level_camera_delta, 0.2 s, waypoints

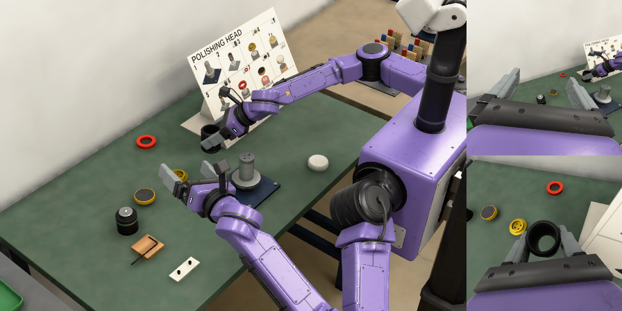R -58 1126 1464, -74 66 11, 14 0 99, 58. L -92 885 1035, -54 7 84, 81 32 49, 94. Base. Camera 1215, 1 63 78, 100 -1 0

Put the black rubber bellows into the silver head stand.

R590456459500474500499 L501500500500500500500 B500500500
